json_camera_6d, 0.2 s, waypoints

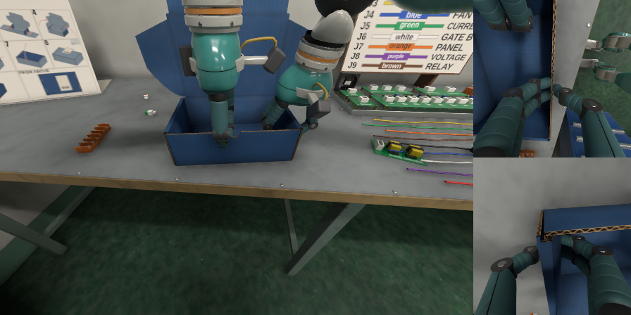R 101 -46 349, -9 64 77, -99 -1 -11, 19, tips 0 -17 144, 12 19 145, -12 18 145. L -24 -35 274, 0 72 70, 4 70 -71, 0, tips 0 7 145, 12 -7 146, -12 -7 146. Base. Head 0 42. Camera 1024, 0 -74 -67
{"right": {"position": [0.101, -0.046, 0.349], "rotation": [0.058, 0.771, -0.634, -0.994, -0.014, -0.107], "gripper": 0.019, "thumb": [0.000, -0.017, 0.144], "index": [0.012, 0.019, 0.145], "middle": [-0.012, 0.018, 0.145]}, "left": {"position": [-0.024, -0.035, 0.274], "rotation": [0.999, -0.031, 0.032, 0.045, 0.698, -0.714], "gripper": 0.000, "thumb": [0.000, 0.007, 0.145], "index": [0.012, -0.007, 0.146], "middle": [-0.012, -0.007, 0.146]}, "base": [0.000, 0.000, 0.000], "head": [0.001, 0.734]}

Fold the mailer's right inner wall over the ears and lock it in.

{"right": {"position": [0.102, -0.045, 0.350], "rotation": [0.056, 0.776, -0.629, -0.995, -0.007, -0.097], "gripper": 0.000, "thumb": [0.000, 0.005, 0.133], "index": [0.012, 0.000, 0.139], "middle": [-0.012, 0.000, 0.139]}, "left": {"position": [-0.024, -0.035, 0.275], "rotation": [0.999, -0.030, 0.034, 0.045, 0.687, -0.725], "gripper": 0.000, "thumb": [0.000, -0.017, 0.129], "index": [0.012, 0.012, 0.137], "middle": [-0.012, 0.013, 0.135]}, "base": [0.000, 0.000, -0.001], "head": [0.002, 0.734]}
